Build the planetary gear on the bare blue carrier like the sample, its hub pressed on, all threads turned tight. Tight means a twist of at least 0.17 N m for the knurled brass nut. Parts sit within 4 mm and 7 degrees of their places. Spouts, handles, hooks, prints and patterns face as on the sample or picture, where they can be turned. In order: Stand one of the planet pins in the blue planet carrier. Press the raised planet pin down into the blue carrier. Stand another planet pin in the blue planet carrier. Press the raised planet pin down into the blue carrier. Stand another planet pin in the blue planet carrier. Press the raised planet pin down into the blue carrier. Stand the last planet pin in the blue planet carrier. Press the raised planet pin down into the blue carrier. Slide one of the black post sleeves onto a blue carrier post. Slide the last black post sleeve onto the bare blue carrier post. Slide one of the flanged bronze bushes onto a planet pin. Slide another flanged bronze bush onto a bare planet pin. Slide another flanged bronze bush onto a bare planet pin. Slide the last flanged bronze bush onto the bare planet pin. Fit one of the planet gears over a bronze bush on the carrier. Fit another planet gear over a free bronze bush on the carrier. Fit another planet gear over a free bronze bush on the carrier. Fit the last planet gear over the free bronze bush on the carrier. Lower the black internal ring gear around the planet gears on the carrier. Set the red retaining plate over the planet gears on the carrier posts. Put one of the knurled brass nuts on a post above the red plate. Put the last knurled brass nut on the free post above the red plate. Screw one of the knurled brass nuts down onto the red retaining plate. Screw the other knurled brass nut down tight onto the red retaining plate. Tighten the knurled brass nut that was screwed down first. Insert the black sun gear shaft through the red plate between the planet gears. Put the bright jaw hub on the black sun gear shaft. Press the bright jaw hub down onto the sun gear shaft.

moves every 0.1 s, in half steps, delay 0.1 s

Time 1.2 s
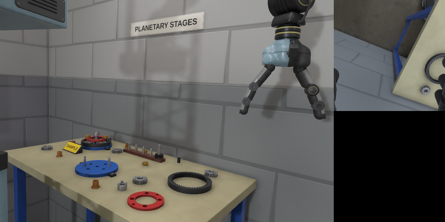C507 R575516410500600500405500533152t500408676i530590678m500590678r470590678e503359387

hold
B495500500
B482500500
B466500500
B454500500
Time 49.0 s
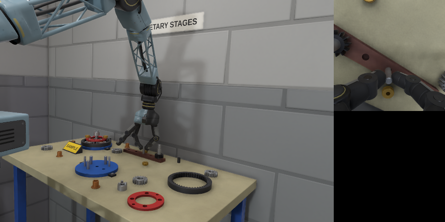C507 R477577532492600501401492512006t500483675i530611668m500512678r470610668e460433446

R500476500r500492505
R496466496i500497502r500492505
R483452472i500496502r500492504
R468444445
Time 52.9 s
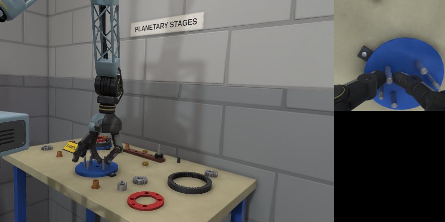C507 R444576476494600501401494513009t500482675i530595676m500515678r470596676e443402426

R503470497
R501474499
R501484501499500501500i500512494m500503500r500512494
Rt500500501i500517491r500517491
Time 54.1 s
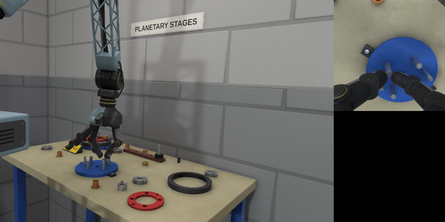C507 R444571476494600500401494513003t500486676i530624657m500512678r470624657e442399422

R500502500t500505500m500495500
R500502500t500501500m500498499
R500504500t500504498i500497502m500493497r500497502
R500510500t500503499i500494505r500493505
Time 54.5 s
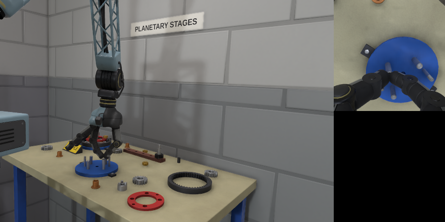C507 R444571476494600500401494513000t500489676i530624658m500509678r470624658e442399422

R500514500i500494505m500494498r500493506
R497516500t500503499i500495504r500495504
R499522499t500505498i500494505m500492497r500495504
R500526500i500494505r500493505
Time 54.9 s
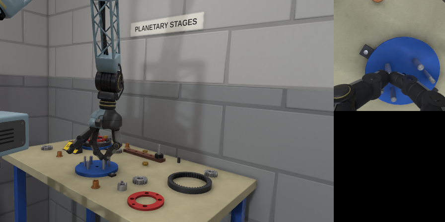C507 R444574476494600501401494513000t500489676i530617663m500508677r470616664e443401424

R500526500i500493505r500493505
R500524500i500494504
R500524500r500496502
R500524500i500497502
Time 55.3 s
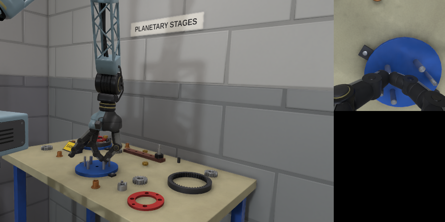C507 R444575476494600501401494513000t500489675i530609669m500508676r470608669e443401425

Rr500499501
hold
hold
R500526500
R500528500
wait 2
R500514500
R500496500t500504499m500494499
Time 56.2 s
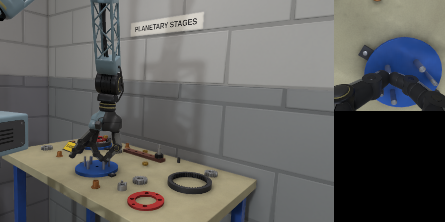C507 R444575476494600501401494513000t500489675i530608670m500508676r470608669e443401425

R501464501500500500500t500501500m500498500
R510434505500502500500t500498500i500503498m500501499r500503498
R543436520500512500500t500494500i500510493m500506500r500509493
R578460540501520501500t500490500i500513491m500510500r500512491
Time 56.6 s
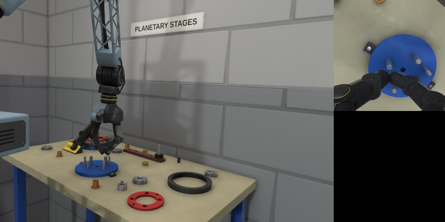C507 R447564477494600501401494516000t500487675i530611667m500510677r470611667e442396417

R598482554501526501500t500489500i500511491m500512501r500511491
R601488554503526500500t500491500i500507494r500508494
R600492552503526500500i500503497r500505496
R601498554503526500500i500503497
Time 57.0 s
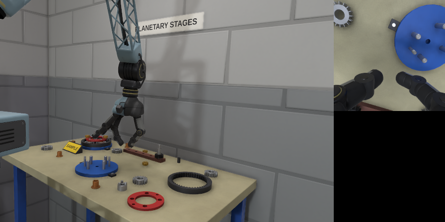C507 R468561489493600504406493534022t500476675i530620662m500522678r470624658e450401417

R603502552504528499500r500501499
R600502552504528499500
R600502552503526497500i500503497
R600508552503526497500i500503497
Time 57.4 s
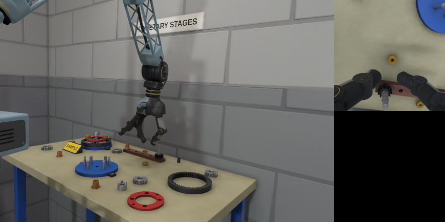C507 R490561500494600506415492552024t500475675i530618663m500522678r470624657e458410421

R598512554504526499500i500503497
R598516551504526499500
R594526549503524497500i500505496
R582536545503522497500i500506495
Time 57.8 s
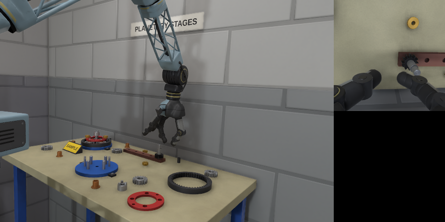C507 R510565511496600509426491566024t500475675i530616664m500522678r470624657e466422428

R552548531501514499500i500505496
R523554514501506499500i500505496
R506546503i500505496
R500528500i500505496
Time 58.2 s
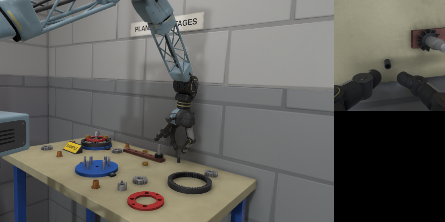C507 R518575515497600509431491571024t500475675i530621660m500522678r470624657e471432433

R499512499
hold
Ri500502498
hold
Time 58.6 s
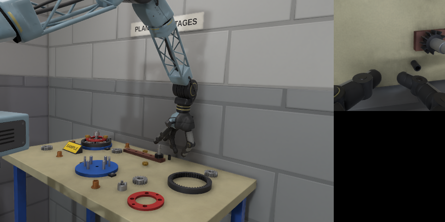C507 R518576515497599510430491571024t500475675i530623659m500522678r470624657e471432433

R500498500
R499484501
R496472504
R475478520499498501500
R453502538497494503500
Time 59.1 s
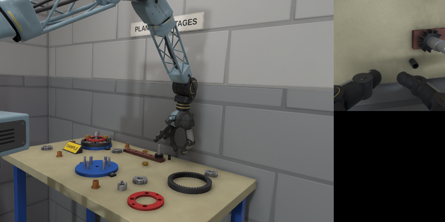C507 R517573515497599510430491571024t500475675i530623659m500522678r470624657e470430433

R450534543497492503500
R462552532497494503500
R481548518
R491532508t500501500i500502498m500499500
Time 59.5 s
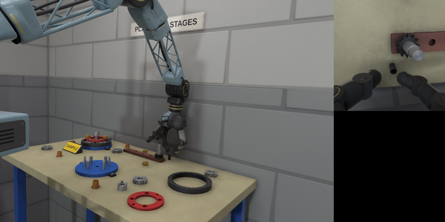C507 R508580523495600507427491568024t500475675i530623659m500522678r470625657e468437440

R497516503500500500500t500504500m500496500
R499508499
Rt500504500m500496500
Rt500504500m500496500
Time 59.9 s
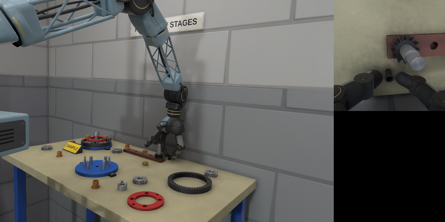C507 R507583523495600507427491568017t500478675i530622659m500519678r470625657e469438441

Rt500504500m500496500
R500500500t500504500m500496500
Rt500504500m500496500
Rt500501500m500497499
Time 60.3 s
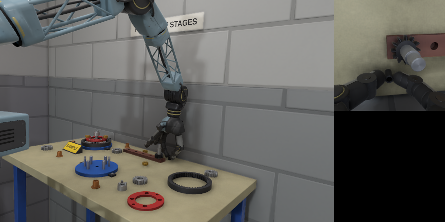C507 R507583523495600507427491568010t500482676i530622659m500515678r470625657e469438441

Rt500506498i500499500m500489496r500495504
Rt500510496i500496503m500482492r500493506
Rt500512495i500493506m500481491r500492506
R500488500t500514494i500494505m500481491r500492506
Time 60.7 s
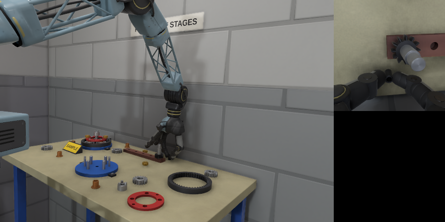C507 R507583523495600507427491568007t500483676i530616664m500513677r470620661e469438441

R500472500i500495503r500492506
R500446500t500513495i500496503m500481492r500492505
R497426497500498500500i500498501r500492505
R482410489500494500500r500492505e469436475
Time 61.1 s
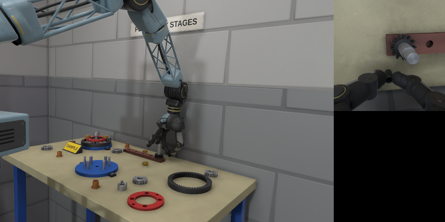C507 R507576523495600507427491568007t500483675i530607671m500513677r470609668e467432438

R460410480500490500500r500492505e462426470
R432428467499484501500i500496502r500492505
R416452455497478500500i500494503r500492504
R405476449499476501500
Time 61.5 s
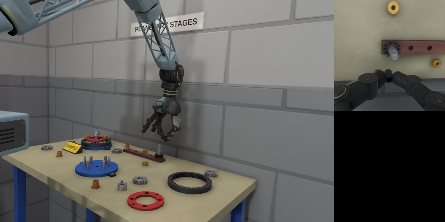C507 R497559518494600507421491561007t500484675i530606671m500513678r470600674e458416431

R399486449499474501500i500494503r500496502
R397496448499474501500i500494503
R397502447499474501500
R397508448499474501500i500496502r500499500
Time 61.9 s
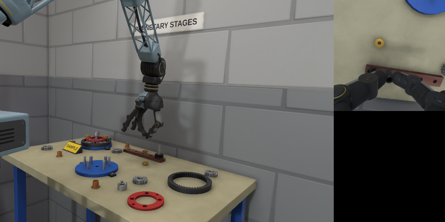C507 R476557507494600506411492546007t500484675i530599675m500513678r470595676e450405425

R400510448499474501500
R402514449499474501500
R400516450499474501500
R402520449499476501500
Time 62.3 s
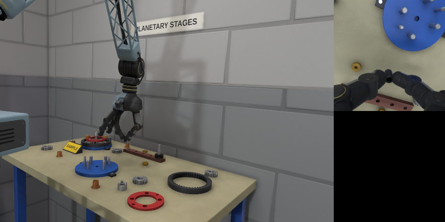C507 R455559496493600504404492528007t500484675i530596676m500513678r470594676e443399422

R402522449499476501500
R407524452499476501500
R417526457499478501500
R432526465499482501500
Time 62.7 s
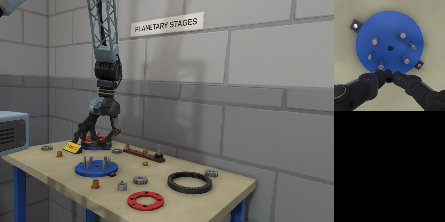C507 R435564486492600502401492511007t500484675i530596676m500513678r470595676e437396423

R450522472499488501500
R468518483499492501500
R483514491
R493508495499498501500
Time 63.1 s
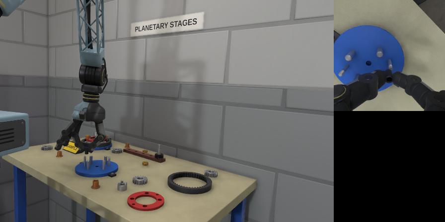C507 R425568481492600501400492502007t500484675i530596676m500513678r470595676e435397426

hold
R500500500
hold
hold
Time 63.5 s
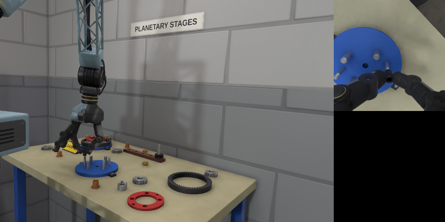C507 R425569480491600500400491502007t500484675i530596676m500513678r470595676e435397426

R501502501
R500504503501500499500
R500508503
R499510501
R500510500
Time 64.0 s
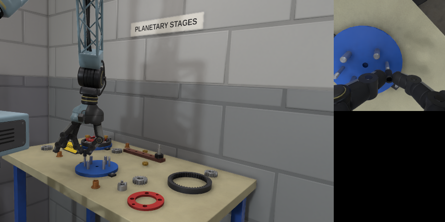C507 R425570481492600501400492502007t500484675i530596676m500513678r470595676e435398428

R500510500
R500510500
R500510500
R500510500
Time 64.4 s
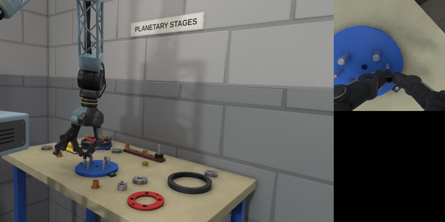C507 R425573481492600501400492502007t500484675i530596676m500513678r470595676e435400429

R500510500
R500510500
R500510500
R500512500
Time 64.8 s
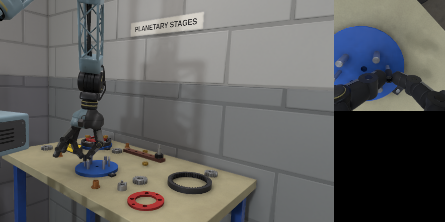C507 R425575481492600501400492502007t500484675i530596676m500513678r470595676e435401431

R500512500
R500510500
R500510500
R500510500
